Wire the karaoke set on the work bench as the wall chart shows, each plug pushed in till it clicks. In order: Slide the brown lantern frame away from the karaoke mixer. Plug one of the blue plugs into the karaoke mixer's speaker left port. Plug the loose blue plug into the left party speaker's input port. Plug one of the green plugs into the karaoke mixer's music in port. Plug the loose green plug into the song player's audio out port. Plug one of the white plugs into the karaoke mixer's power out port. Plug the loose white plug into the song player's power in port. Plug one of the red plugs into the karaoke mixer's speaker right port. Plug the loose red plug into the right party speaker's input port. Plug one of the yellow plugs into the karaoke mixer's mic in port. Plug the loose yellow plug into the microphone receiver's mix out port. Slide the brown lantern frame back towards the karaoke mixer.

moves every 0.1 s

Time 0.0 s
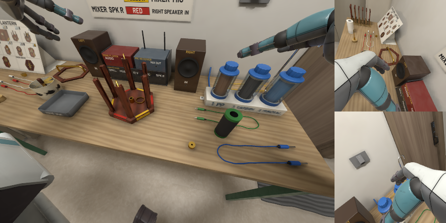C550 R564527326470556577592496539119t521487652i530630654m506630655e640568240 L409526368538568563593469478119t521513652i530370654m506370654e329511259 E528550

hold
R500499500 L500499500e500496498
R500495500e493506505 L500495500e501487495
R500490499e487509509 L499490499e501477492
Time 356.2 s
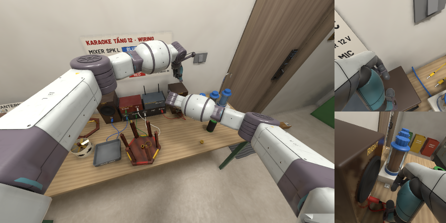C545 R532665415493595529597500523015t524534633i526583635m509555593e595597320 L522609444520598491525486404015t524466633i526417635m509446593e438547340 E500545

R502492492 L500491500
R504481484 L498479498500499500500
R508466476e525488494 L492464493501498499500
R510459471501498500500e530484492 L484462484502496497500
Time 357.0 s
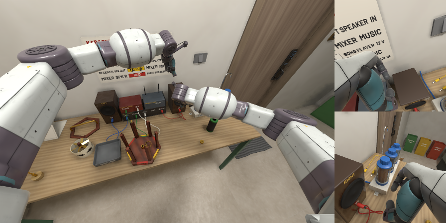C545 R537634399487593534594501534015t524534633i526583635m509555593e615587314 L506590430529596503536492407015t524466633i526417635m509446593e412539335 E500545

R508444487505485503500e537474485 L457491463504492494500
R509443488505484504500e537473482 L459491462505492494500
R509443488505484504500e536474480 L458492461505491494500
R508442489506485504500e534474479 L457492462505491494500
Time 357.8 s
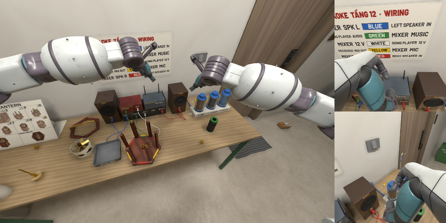C545 R542588390463585538572500570015t524534633i526583635m509555593e642566299 L473582401541588526556499417015t524466633i526417635m509446593e368540310 E500545

R506458492504488503500e521483480 L459491464505492495500
R505471494503491503500e514489485 L461493466505492495500
R502484498 L469494473504493495500
L478497481502495497500
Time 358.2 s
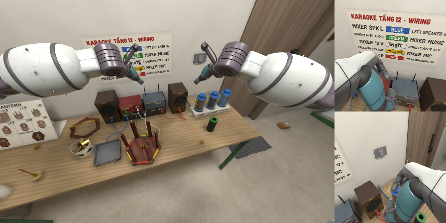C545 R543577388456582537564500577015t524534633i526583635m509555593e648561293 L459579389544582537564500423015t524466633i526417635m509446593e353542295 E500545

R500500502 L489499491
hold
hold
hold
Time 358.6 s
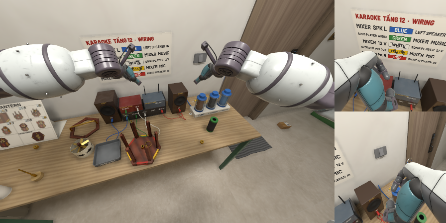C545 R543578388456582537564500577015t524534633i526583635m509555593e648561292 L457578387543582537565500424015t524466633i526417635m509446593e351542291 E500545

hold
hold
L499500500500500499500
R500499501 L499499500
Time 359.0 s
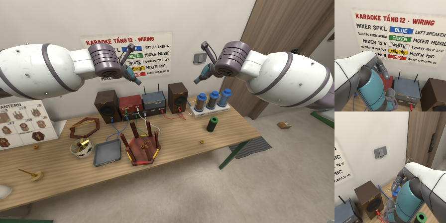C545 R543577388456582537564500577015t524534633i526583635m509555593e648561292 L457578387544582537565499424015t524466633i526417635m509446593e351542291 E500545

R500498501 L499498500
hold
hold
hold
R499500500e501496500
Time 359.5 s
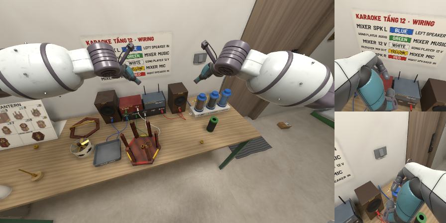C545 R543577388456582537564500577015t524534633i526583635m509555593e648561293 L457578387544582537565499424015t524466633i526417635m509446593e351542291 E500545

Re502487499
Re504479498
R501500500e505476498
Re505476498
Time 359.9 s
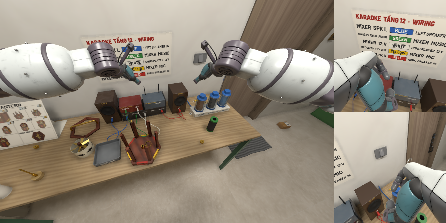C545 R543577389456582537564500577015t524534633i526583635m509555593e649554293 L457578387544582537565499424015t524466633i526417635m509446593e351542291 E500545

Re504476498
Re503475498
Re502476498
Re501478498
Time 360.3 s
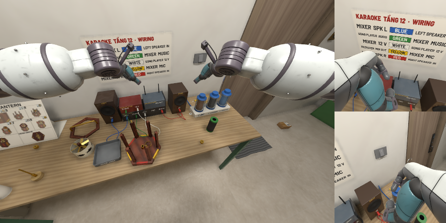C545 R543577388456582537564500577015t524534633i526583635m509555593e650544292 L457578387544582537565499424015t524466633i526417635m509446593e351542291 E500545

Re501477498
Re500477498
Re500477499
Re499476498
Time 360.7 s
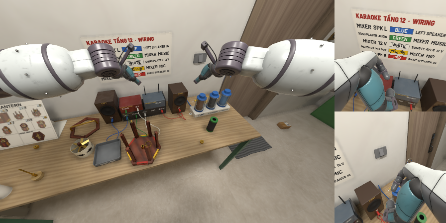C545 R543577389456582537564500577015t524534633i526583635m509555593e650535291 L457578387544582537565499424015t524466633i526417635m509446593e351542291 E500545

Re498477499
Re498476498
Re497476499
Re496476499
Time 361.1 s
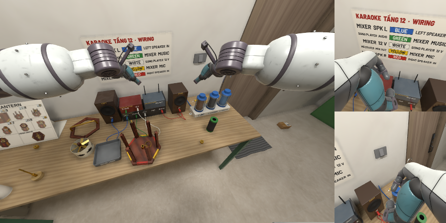C545 R543577389456582537564500577015t524534633i526583635m509555593e650526290 L457578387544582537565499424015t524466633i526417635m509446593e351542291 E500545

Re497480499
hold
hold
hold
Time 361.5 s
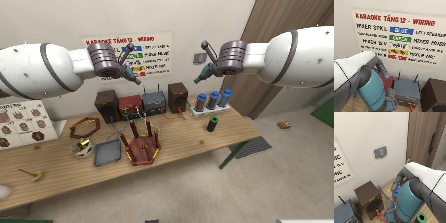C545 R543577388456582537564500577015t524534633i526583635m509555593e649521290 L457578387544582537565499424015t524466633i526417635m509446593e351542291 E500545

hold
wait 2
B501499501
B502496504
B505490508
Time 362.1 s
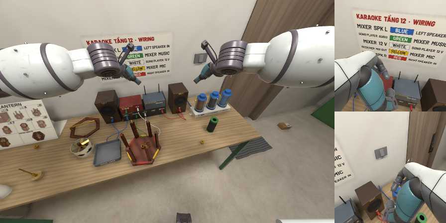C545 R543576388456582537564500577015t524534633i526583635m509555593e649521290 L457578387544582537565499424015t524466633i526417635m509446593e351542291 E500545

B508484512
B511479515
B514474518
B516470521
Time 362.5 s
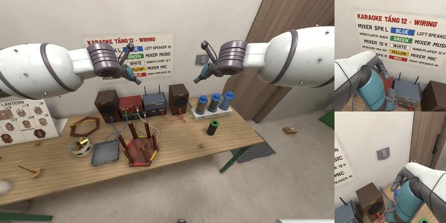C545 R543577388456582537564500577015t524534633i526583635m509555593e648521288 L457578387544582537565499424015t524466633i526417635m509446593e350542291 E500545

B518467524
B519464526
B520462528
B520461529
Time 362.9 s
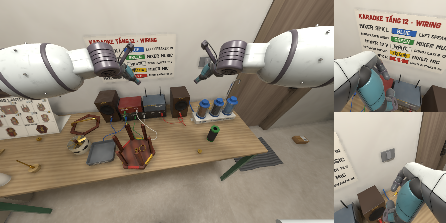C545 R543577388456582537564500577015t524534633i526583635m509555593e648521287 L457578387544582537565499424015t524466633i526417635m509446593e350542291 E500545

B521461529
B521462528
B520463527
B518466525
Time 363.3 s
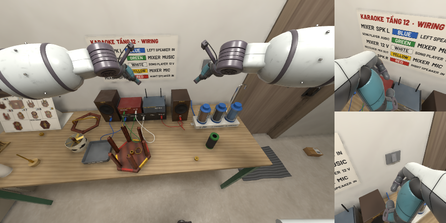C545 R543577388456582537564500577015t524534633i526583635m509555593e647521287 L457578387544582537565499424015t524466633i526417635m509446593e349542291 E500545

B517469523
B515472520
B512476517
B509481514
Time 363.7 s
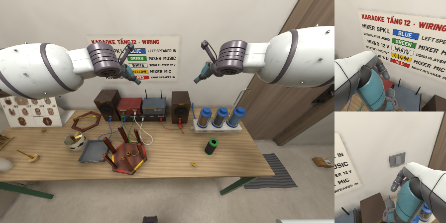C545 R543577388456582537564500577015t524534633i526583635m509555593e648521288 L457578387544582537565499424015t524466633i526417635m509446593e350542291 E500545

B507486510
B504492506
hold
hold
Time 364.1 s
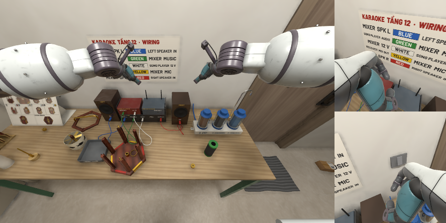C545 R543577388456582537564500577015t524534633i526583635m509555593e648521290 L457578387544582537565499424015t524466633i526417635m509446593e350542290 E500545

hold
hold
hold
hold
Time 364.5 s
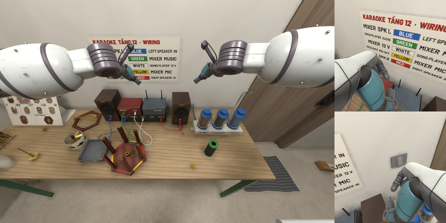C545 R543577388456582537564500577015t524534633i526583635m509555593e649521290 L457578387544582537565499424015t524466633i526417635m509446593e351542291 E500545

R507504503499496498500
R514509504499492497500
R523514507498487495500
R529518508497484493500
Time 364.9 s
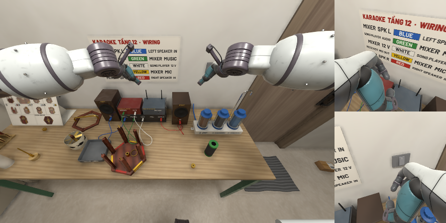C545 R549581390457585530554498584015t524534633i526583635m509555593e652523286 L457578387544582537565499424015t524466633i526417635m509446593e351542291 E500545

R533520510496482492500e514504479
R533521510496482493500
R532520510497481493500
R532522510497481492500
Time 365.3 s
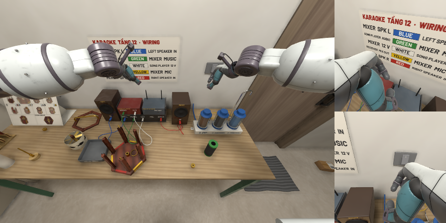C545 R562590394461591514530498595015t524534633i526583635m509555593e657525279 L457578387544582537565499424015t524466633i526417635m509446593e351542291 E500545

R532521510497481492500
R532521510497482493500e503501495
R531523511496482493500
R529526513496483492500
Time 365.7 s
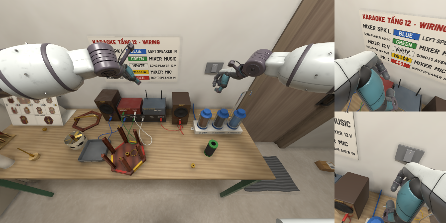C545 R575599397469595500505501600015t524534633i526583635m509555593e658526278 L457578387544582537565499424015t524466633i526417635m509446593e351542291 E500545

R525531517497483492500
R522538520497484492500
R517542523498487492500e486509526
R511543524498490493500e483509528
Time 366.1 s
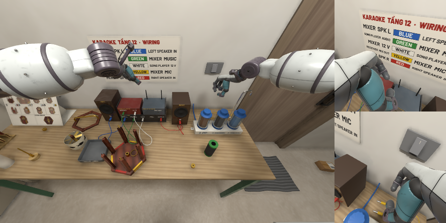C545 R584614405481598492485506599015t524534633i526583635m509555593e654530285 L457578387544582537565499424015t524466633i526417635m509446593e351542291 E500545

R507543524499491494500e481512529
R506542523499492494500e481515528
R505543521499494495500e481517526
R504544519499495495500e482520524
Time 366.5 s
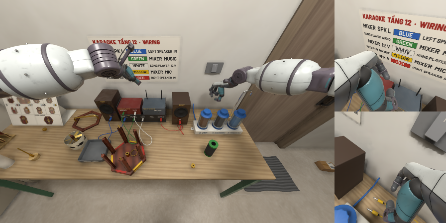C545 R587632414489599487476510596015t524534633i526583635m509555593e646536297 L457578387544582537565499424015t524466633i526417635m509446593e351542291 E500545

R503540518501496496500e484519520
R502541514501497498500e484520518
R502542510500498499500
R501538510
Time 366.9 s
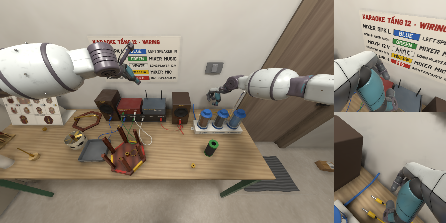C545 R587648420492599486471511595015t524534633i526583635m509555593e639544305 L457578387544582537565500424015t524466633i526417635m509446593e351542291 E500545

R500540508
R500540508
R500538508e487521511
R500538508
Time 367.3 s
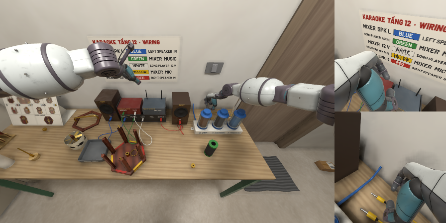C545 R587663423492599486472511595015t524534633i526583635m509555593e634554309 L457578387544582537565499424015t524466633i526417635m509446593e351542291 E500545

R500534506
R500527506
R500515504
hold
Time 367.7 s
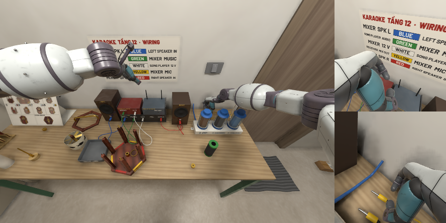C545 R587673424492599486472511595015t524534633i526583635m509555593e629562312 L457578387544582537565499424015t524466633i526417635m509446593e351542291 E500545

hold
hold
hold
hold
hold
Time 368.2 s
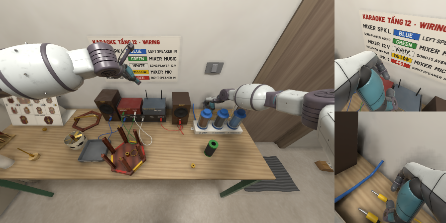C545 R587673425492599487472511595015t524534633i526583635m509555593e629562312 L457578387544582537565499424015t524466633i526417635m509446593e351542291 E500545

R501500500
R501500500
hold
hold
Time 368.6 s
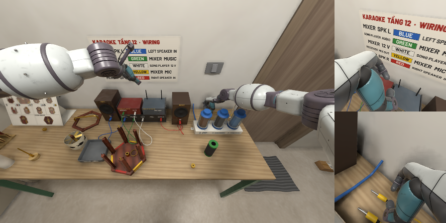C545 R588673425492599487472511595015t524534633i526583635m509555593e629562312 L457578387544582537565499424015t524466633i526417635m509446593e351542291 E500545

R498510502500501499500
R497520504
R496527503500501500500e487514507
R497526503501501500500e489514506
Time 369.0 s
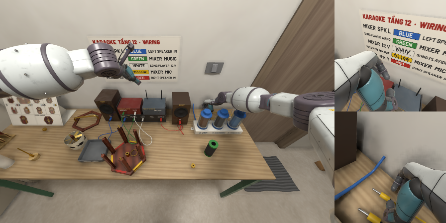C545 R587681426493599487473511596015t524534633i526583635m509555593e626566313 L457578387544582537565499424015t524466633i526417635m509446593e351542291 E500545

R497521502
R498518499
R500510499
hold
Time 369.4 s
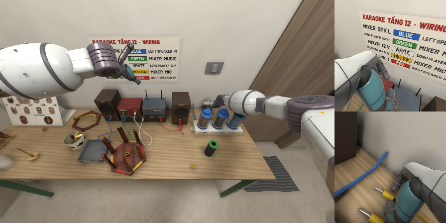C545 R586686426493599488473510596014t524534633i526582635m509555593e623570314 L457577387544582537565499424015t524466633i526417635m509446593e351542291 E500545

R500502500
hold
Ri500501501
Rt500503500i500498501
R500501499t500504500i500496501
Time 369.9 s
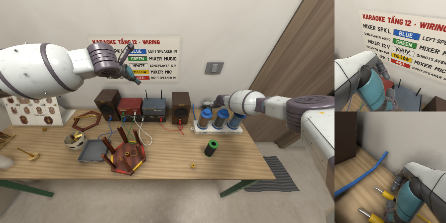C545 R586686426493599488473510596013t524534633i526581635m509555593e623570314 L457578387544582537565499424015t524466633i526417635m509446593e351542291 E500545

R500500499t500504500
Rt500503500i501495500
Rt500502500i501495500
Rt500502500i501495500
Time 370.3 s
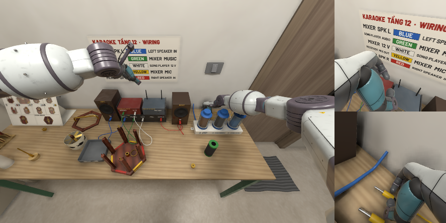C545 R586686426493599488473510596006t524538633i527575635m509555593e624570314 L457578387544582537565499424015t524466633i526417635m509446593e351542291 E500545

Rt500497500i500495500
Ri500495500
Ri500495500
Rt500499500i501495500
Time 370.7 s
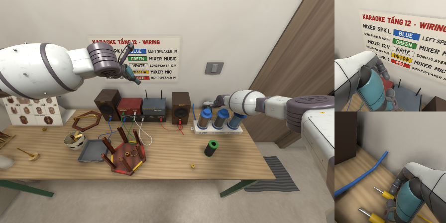C545 R586686426493599488473510596006t524536633i527569635m509555593e624570314 L457578387544582537565499424015t524466633i526417635m509446593e351542291 E500545

Rt500501500i500499500
Rt501507497i501496497m500500498
Rt501513495i502491494m500499496
Rt502516493i503487492
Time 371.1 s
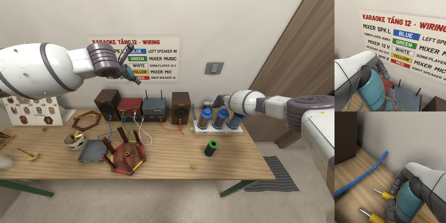C545 R586686426493599488473510596002t524539632i528567635m509554591e624570314 L457578387544582537565499424015t524466633i526417635m509446593e351542291 E500545

Rm500500496
Rt502515495i503485492m500500496
R500497500m500500496
R500488499t502515494i503485491m500500496
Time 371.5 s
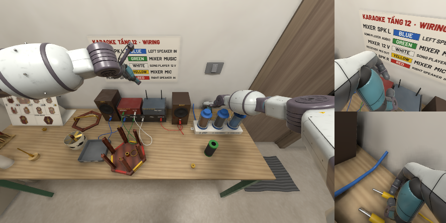C545 R586686426493599488473510596000t524540633i528567636m509554586e624570314 L457578387544582537565499424015t524466633i526417635m509446593e351542291 E500545

R500477497m500500496
R500467496e513473496
R500462494m500500496e514469495
R499456492
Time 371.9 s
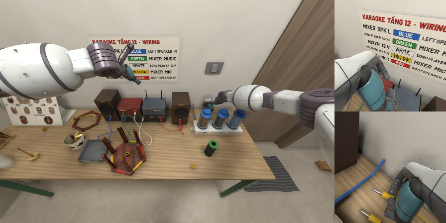C545 R586674424493599488473510596000t524540633i528567636m509554581e628560313 L457578387544582537565499424015t524466633i526417635m509446593e351542291 E500545

R499452490
R498449489m500502499
R498448489e517466487
R497447488e515466486
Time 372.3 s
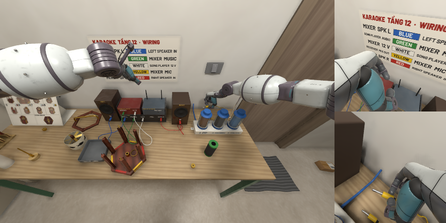C545 R585654420493599488473509596001t524540633i528567636m509556579e636547307 L457578387544582537565499424015t524466633i526417635m509446593e351542291 E500545

R496447489499501501500e515469485
R495445490500502502500e515473484
R494446490500502503500e514476483
R492443491501503504500e514477482
